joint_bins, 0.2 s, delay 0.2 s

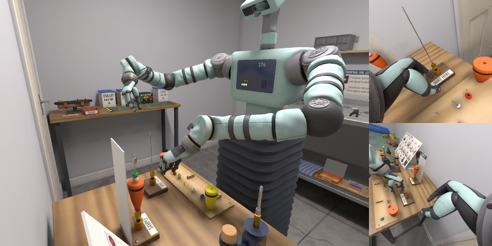R joints 54 51 -30 84 116 -85 29, 540 -185 250, -24 35 -91, 82 57 0, 12, tips 13 22 104, 13 57 106, 5 37 63. L joints 60 36 -73 91 49 -56 98, 520 20 65, -3 -35 -93, -100 9 0, 13, tips 13 -21 105, 13 -57 105, 6 -37 59. Torso joints 346. Base. Camera 812 530 407, -55 -79 -28, -82 57 1

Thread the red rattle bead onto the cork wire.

128 128 128 128 128 128 128 38 128 128 128 128 128 128 128 128 128 121 120 129 135 121 104 151 44 128 128 128 128 128 128 128 128 128 128 128 128 128
